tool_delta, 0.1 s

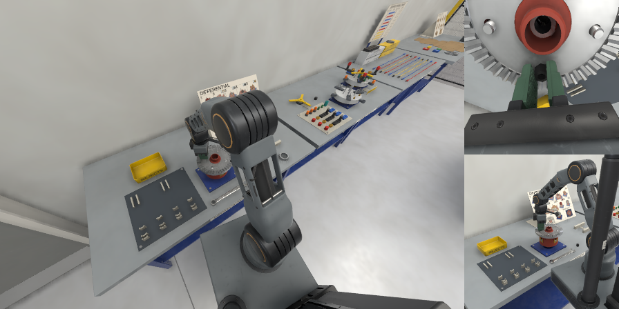R -133 567 463, 0 100 1, 4 1 -100, 16. Base. Camera 1564, 0 77 63, 100 0 0

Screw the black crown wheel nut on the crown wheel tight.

R500500500500500500484 B500500500
